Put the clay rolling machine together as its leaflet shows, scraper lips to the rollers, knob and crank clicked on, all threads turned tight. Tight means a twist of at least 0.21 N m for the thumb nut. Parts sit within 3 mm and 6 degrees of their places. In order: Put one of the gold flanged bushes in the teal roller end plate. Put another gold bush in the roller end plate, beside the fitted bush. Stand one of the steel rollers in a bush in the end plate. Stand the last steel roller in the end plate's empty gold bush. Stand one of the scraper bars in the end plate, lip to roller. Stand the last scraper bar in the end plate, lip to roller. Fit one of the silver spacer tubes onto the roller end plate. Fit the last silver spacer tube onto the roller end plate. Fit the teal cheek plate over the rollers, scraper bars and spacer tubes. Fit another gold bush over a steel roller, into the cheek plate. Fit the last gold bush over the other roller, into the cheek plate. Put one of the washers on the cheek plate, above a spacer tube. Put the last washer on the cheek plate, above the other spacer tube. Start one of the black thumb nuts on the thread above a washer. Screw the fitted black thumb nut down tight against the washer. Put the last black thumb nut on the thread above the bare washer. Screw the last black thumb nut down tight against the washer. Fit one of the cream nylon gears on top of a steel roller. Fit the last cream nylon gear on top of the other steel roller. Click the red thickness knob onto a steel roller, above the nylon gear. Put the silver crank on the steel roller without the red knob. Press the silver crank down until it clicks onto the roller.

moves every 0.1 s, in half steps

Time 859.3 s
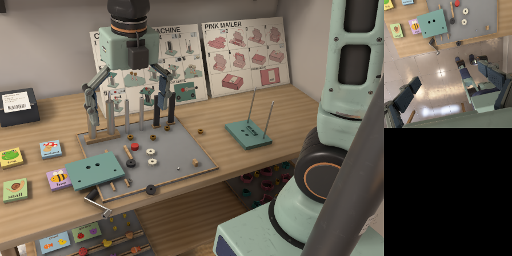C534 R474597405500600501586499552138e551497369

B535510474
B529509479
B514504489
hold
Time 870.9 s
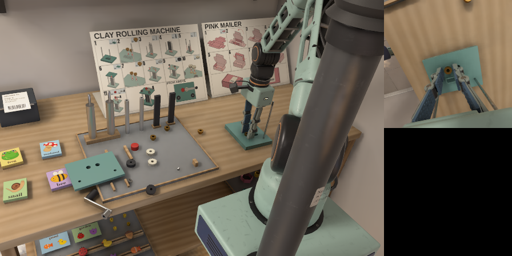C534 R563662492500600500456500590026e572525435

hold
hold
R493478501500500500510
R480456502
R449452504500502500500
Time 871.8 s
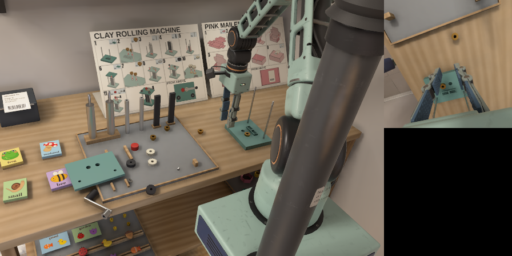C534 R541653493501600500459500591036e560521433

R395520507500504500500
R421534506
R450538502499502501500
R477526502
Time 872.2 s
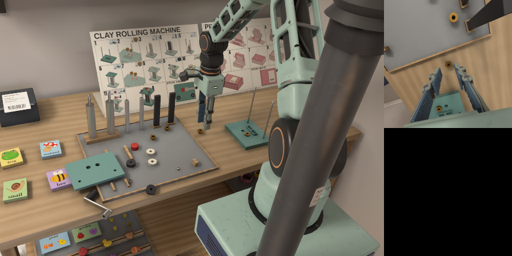C534 R524658494501600500460501592036e550527438

hold
hold
hold
hold
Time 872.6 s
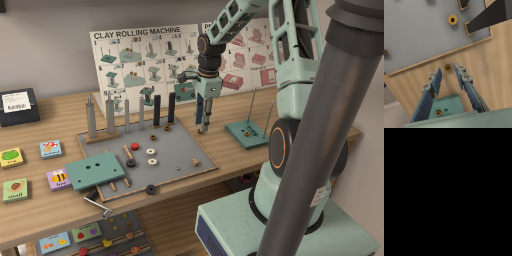C534 R522660494500600499461501592036e550527439

R500506500
R500514500
R500520500e490510507
R500520500
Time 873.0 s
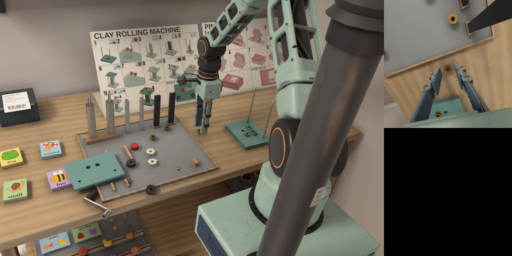C534 R522663494500600499461501592036e549529440

R500512500
hold
hold
R500500500500500500464
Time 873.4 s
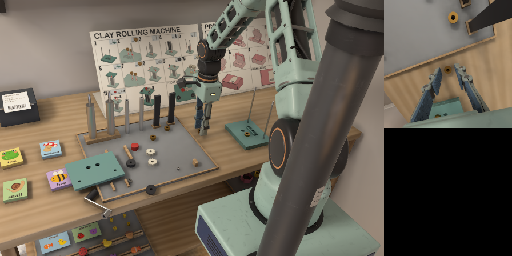C534 R522664495500600499461501592036e549529440

hold
hold
hold
hold
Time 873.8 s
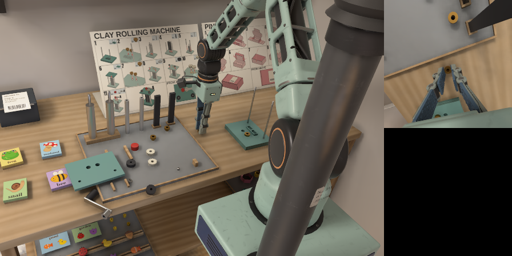C534 R522664495500600499461501592018e549529440

hold
hold
hold
R504480499
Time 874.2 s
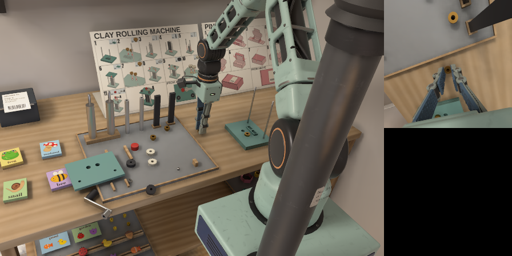C534 R522664494500600499461501592018e549530440

R511458500499500499500
R537446504496498498500
R562450508492496497500
R582460509492496497500
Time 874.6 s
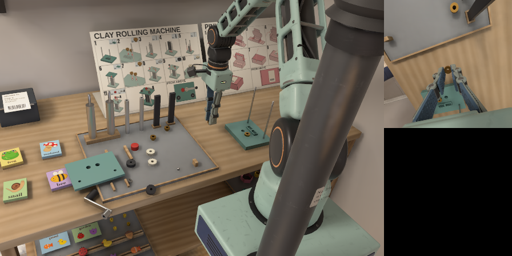C534 R532653496502600496459505591018e553525437

R590474509492498497500
R594484511492498497500
R593496512490496495500
R585510509493496495500
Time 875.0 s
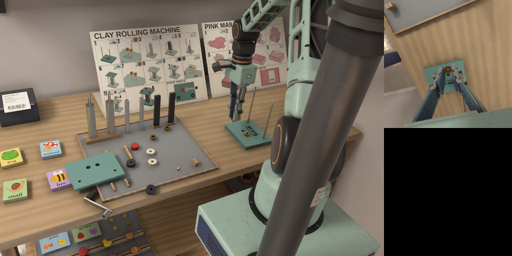C534 R552650498504599490457511590018e563525437

R572524507493498495500
R544534506
R515540502
R503526500
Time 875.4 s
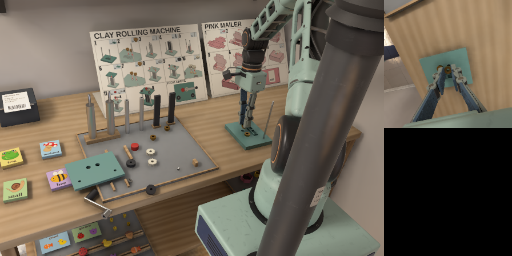C534 R560658498506599487457514589018e567530441

hold
hold
hold
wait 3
R499506501
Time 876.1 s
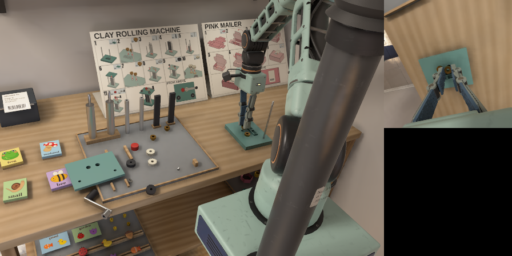C534 R560658498506599487457514589018e567530441

R499510501
R499512501
R500508500
R499504501
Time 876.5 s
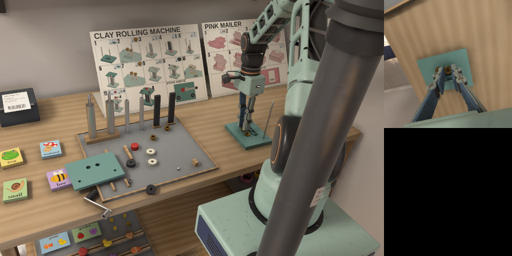C534 R560660498506599487457514589018e567532442

R498502504
R499504501506500503500
R501504499514500506500
R502502496518500508500
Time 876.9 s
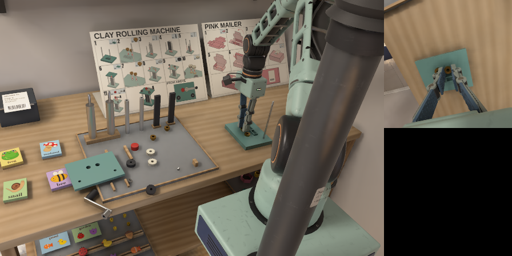C534 R560661498503600494457507590018e568530441

R502500496515500508500
R501500499508500506500
R500500500
hold
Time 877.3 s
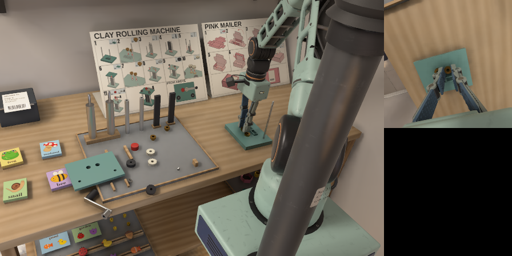C534 R560661498500600499457500590018e570527438

hold
R500500500500500500510
R500500500500500500508
hold
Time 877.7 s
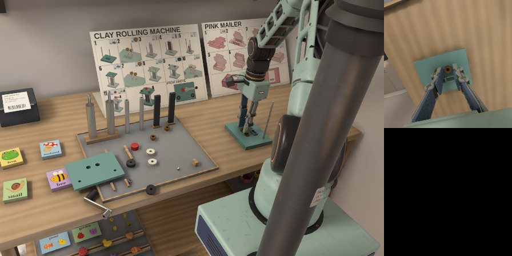C534 R560661498500600499457501590026e570527438

R500500500
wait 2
R494474500500504500500
R485448498500508500515
R459432491500514500500
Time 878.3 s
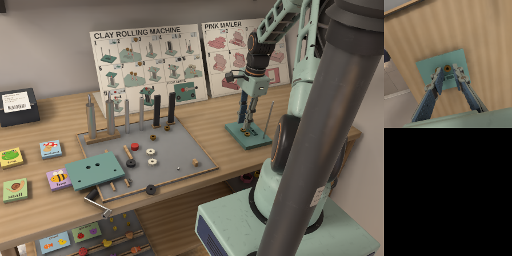C534 R559655498500600500459500591026e569524435

R435432486500520500500
R418438486500522500500
R411446484499522499500
R407452482499522499500
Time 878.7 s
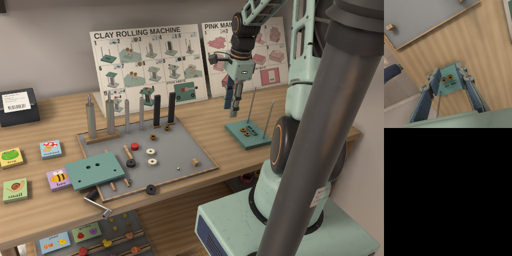C534 R542642495500600500474500597041e560516428

R404456482500522500500
R404460482499522501500
R402464482499522501500
R400466484500522500500
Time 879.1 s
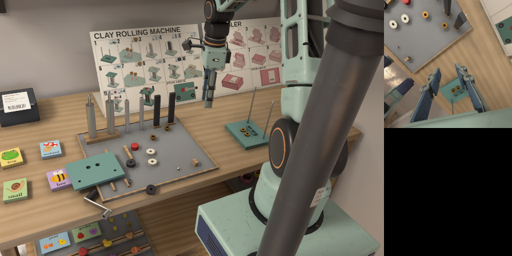C534 R521633491501600500491500600041e550513424

R402468482500522500500
R400468484499522501500
R399470482500522503500
R399474482501522501500
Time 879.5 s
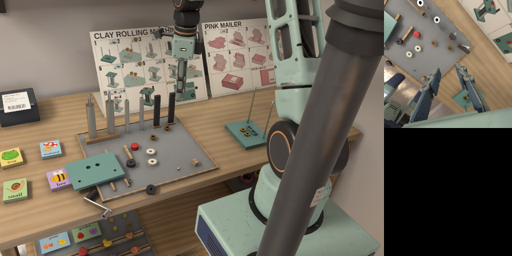C534 R499626488500600500508500600041e540513421

R397476481500522500500
R396478482499522501500
R397478483499522501500
R397480483500522500500
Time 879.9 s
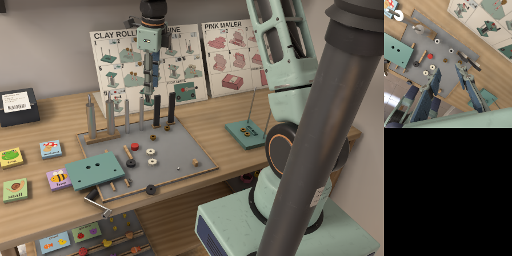C534 R477620484501600500525500597041e529517421

R396484482500522500500
R396492482501522501500
R403498484501522501500
R425512487500516500500
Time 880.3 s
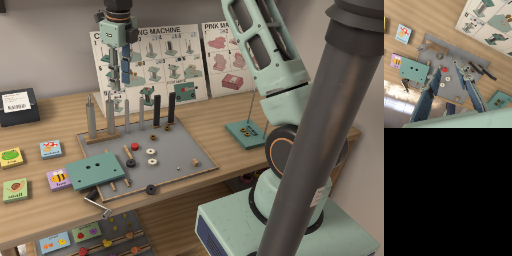C534 R454618480501600500541499591041e516524422

R452528493500510500500
R477544499500506503500
R493548501
R500534500
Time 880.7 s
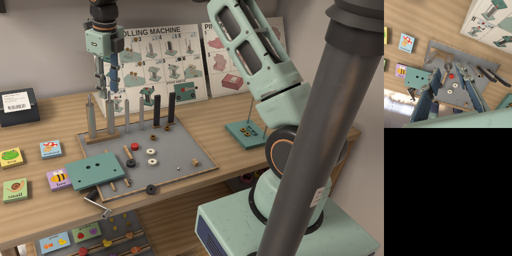C534 R448626479501600500546500589041e511530424

hold
hold
hold
hold
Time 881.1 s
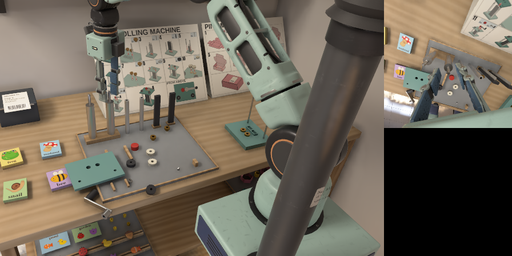C534 R448628479500600500546500589041e511530424

R501528501
R501552501
R501550501
R501530499
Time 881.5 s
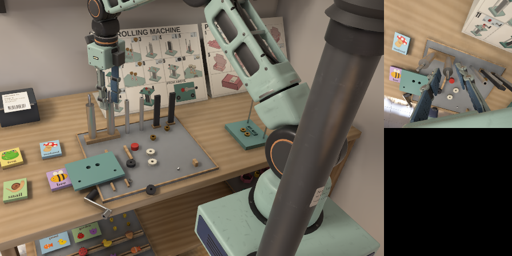C534 R448636479501600500545500589041e510533425

R501512499
hold
hold
R500500500500500500460
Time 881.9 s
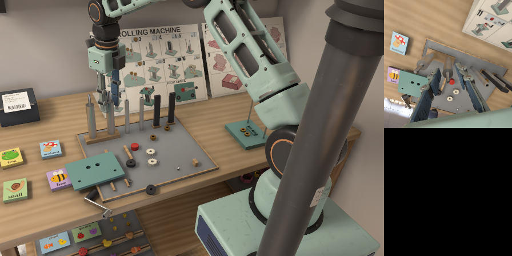C534 R448638479500600500545500589041e509533426

hold
hold
hold
hold
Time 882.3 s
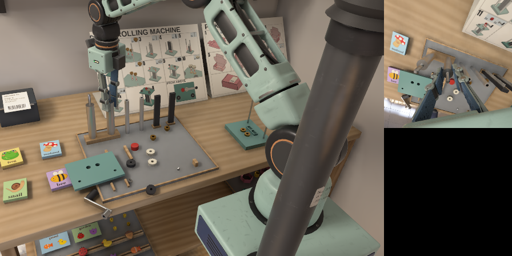C534 R448638479500600500545500589024e509533426

hold
hold
hold
R499482501
R500462500
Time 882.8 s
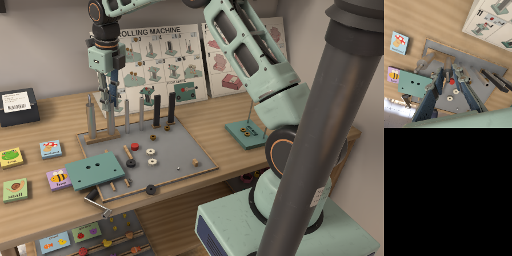C534 R448637479501600500545500589024e510533425

R499442499
R500430497
R500410497
R500396497
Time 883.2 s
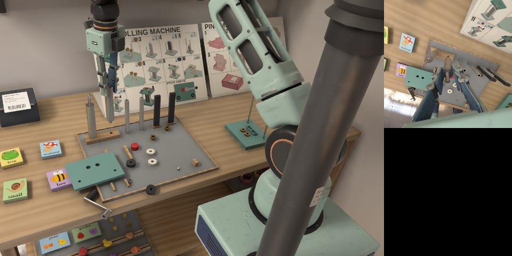C534 R448621479500600500546500589024e512528422

R503400497
R507414499
R530440505500506500500
R559466511500510500500
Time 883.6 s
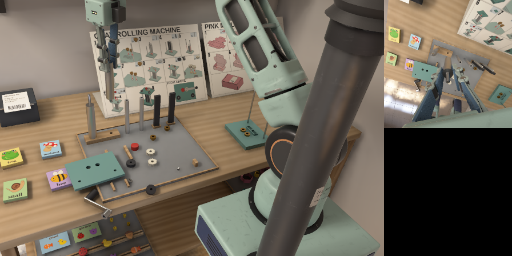C534 R451603479500600500547500588024e515523419

R589484516500514500500
R603494517500516500500
R610502518499516499500
R611506520499516499500
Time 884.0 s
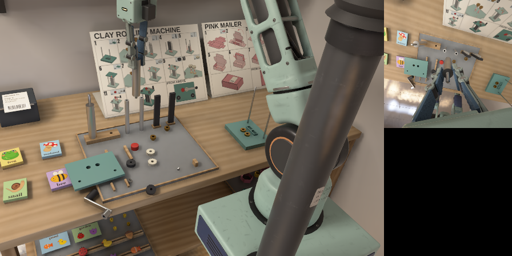C534 R472601482500600500556500583024e527514416

R610510521499518499500
R610510518499518499500
R608512520501518499500
R608516520501516499500
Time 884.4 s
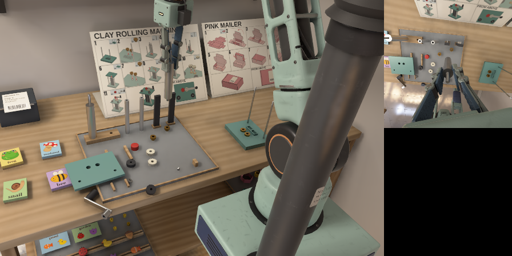C534 R496604487500600500567500574024e538509413

R607518518499516499500
R607520518499518499500
R605522519499518499500
R607524518501516499500
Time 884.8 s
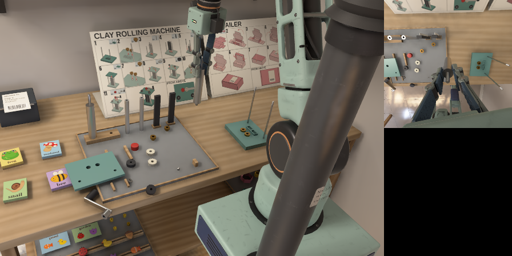C534 R519609490500600499576500565024e545507412

R605528519501516499500
R607530518500518500500
R603534519500518500500
R598540518500516497500
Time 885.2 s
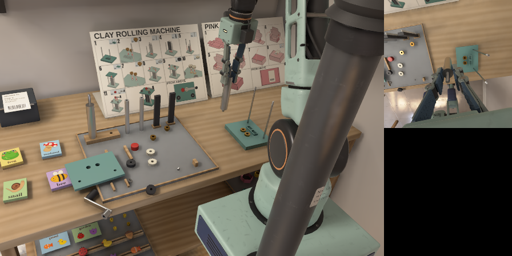C534 R542616495500600500584500555024e551508415

R593548515500516497500
R583556516500516500500
R555560512500512500500
R527554505501508499500
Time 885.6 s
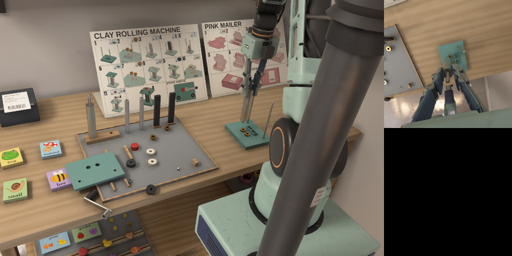C534 R559628498500600499589500545024e556512422

R506532500
hold
R500498500
hold
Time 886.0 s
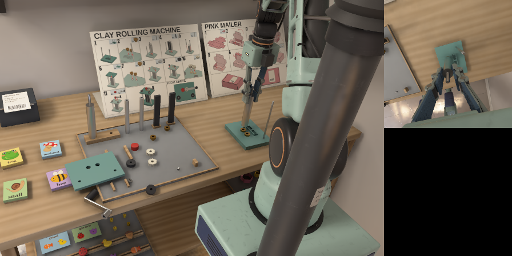C534 R560632498501600500590499544024e556513424

hold
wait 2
R500502500
R500506500
R500508500
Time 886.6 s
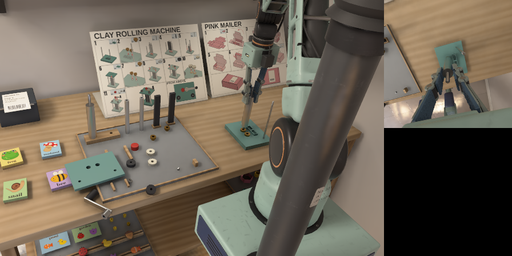C534 R560633498501600500590499544024e556513424

R500508500
R499506499
R499506499
R500508500
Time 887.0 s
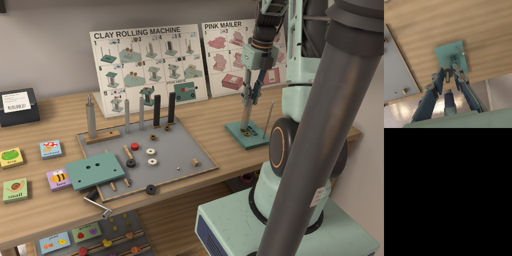C534 R560635497501600500590499544024e556514425

R500510500
R500508500
R500506500
hold
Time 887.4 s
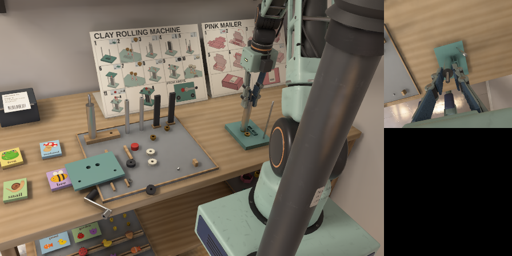C534 R560637498501600500590499544024e556515426

hold
hold
R500500500500500500513
hold
hold
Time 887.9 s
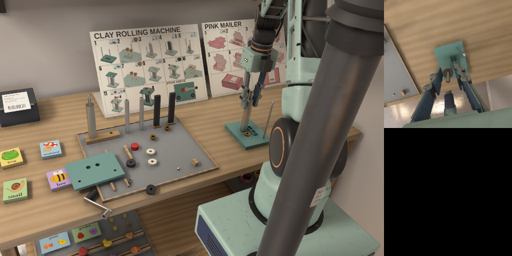C534 R560637498501600500590499544037e556515426

hold
hold
hold
R500470500
R500440500
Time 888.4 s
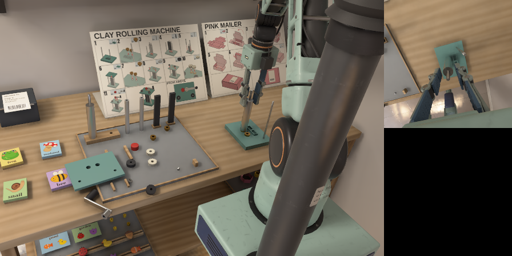C534 R560633498501600500590499544037e556514425

R500418500
R496418498500500500504
R475434493
R448454488
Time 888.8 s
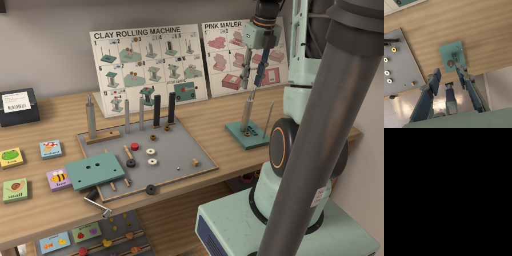C534 R557617497500600501590499544041e555509417

R421470483
R402478479499502501500
R393482476
R392486478
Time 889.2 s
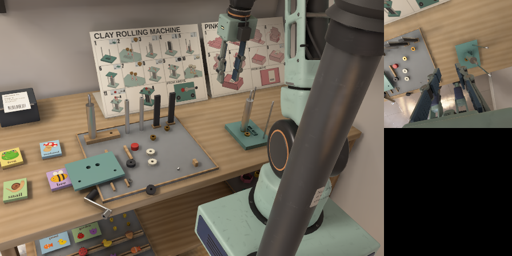C534 R535612492500600500590500543041e549506413

R393490479
R392492478500502500500
R393494476
R393496476
